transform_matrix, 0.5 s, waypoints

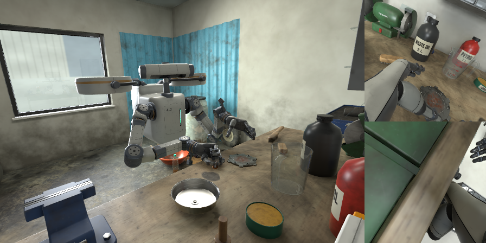R 500 -80 21, 86 -51 -10, 51 86 0, 0, tips 18 37 106, 19 52 108, 6 45 63, -10 42 56, -22 42 51. L 477 115 99, 54 -68 -50, -81 -58 -8, 96, tips 15 12 123, 21 -106 124, 4 -106 125, -13 -107 122, -28 -104 102. Camera 972 -635 393, -76 61 -24, 63 77 -4
right matrix: -0.087 0.508 0.857 0.500 0.053 0.861 -0.505 -0.080 -0.995 0.001 -0.102 0.021; gripper: 0.000; thumb: 0.018 0.037 0.106; index: 0.019 0.052 0.108; middle: 0.006 0.045 0.063; ring: -0.010 0.042 0.056; little: -0.022 0.042 0.051
left matrix: 0.233 -0.810 0.538 0.477 -0.450 -0.580 -0.679 0.115 0.862 -0.084 -0.500 0.099; gripper: 0.096; thumb: 0.015 0.012 0.123; index: 0.021 -0.106 0.124; middle: 0.004 -0.106 0.125; ring: -0.013 -0.107 0.122; little: -0.028 -0.104 0.102

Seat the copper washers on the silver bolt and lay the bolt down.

right matrix: -0.244 0.509 0.826 0.504 0.145 0.861 -0.488 -0.084 -0.959 0.001 -0.284 0.023; thumb: 0.018 0.040 0.104; index: 0.019 0.049 0.105; ring: -0.010 0.042 0.057; little: -0.022 0.042 0.050
left matrix: 0.233 -0.810 0.538 0.477 -0.450 -0.580 -0.679 0.115 0.862 -0.084 -0.499 0.099
